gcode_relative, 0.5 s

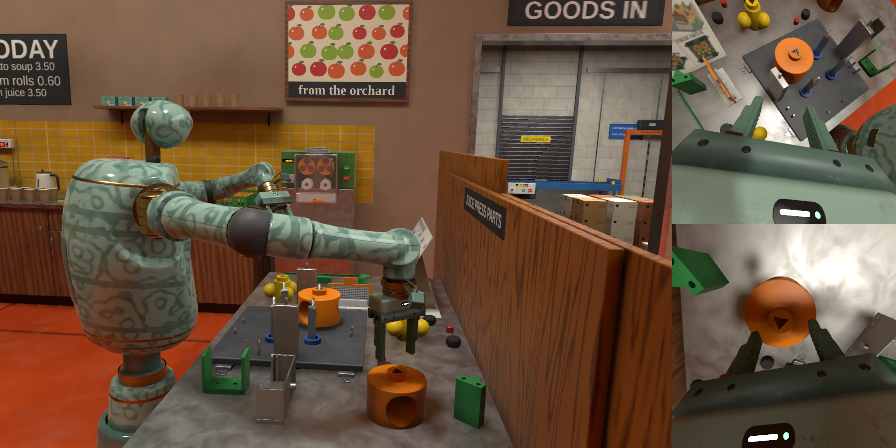R 461 -576 998, -1 -1 -100, -100 -9 1, 65. L 446 90 1147, 17 -64 -75, -96 -27 0, 58. Base. Camera -40 -1369 1418, 41 90 -17, 91 -41 2

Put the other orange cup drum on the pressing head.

T1 G91 G1 X1.0 Y-0.7 Z-4.4 A0.1 B0.3 C-1.5 S65.5
